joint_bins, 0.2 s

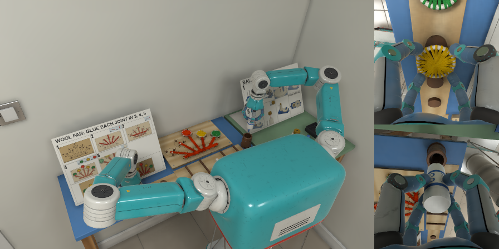R joints 109 62 -81 114 113 -87 -72, 400 -173 983, 0 0 -100, -83 56 0, 27, tips 0 -20 123, 20 0 123, 0 20 123, -20 0 123. L joints 103 111 -114 128 -85 68 85, 315 456 842, 1 0 -100, 60 80 0, 51, tips 0 31 123, 32 0 123, 0 -33 123, -32 0 123. Torso joints 338. Base. Camera -418 555 1834, 69 -32 -65, -41 -91 2

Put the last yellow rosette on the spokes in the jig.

128 128 128 128 128 128 128 24 128 128 128 128 128 127 128 128 128 128 128 128 130 108 137 139 129 129 159 72 128 128 128 128 128 128 128 128 128 128 128 128 128 128 128 128
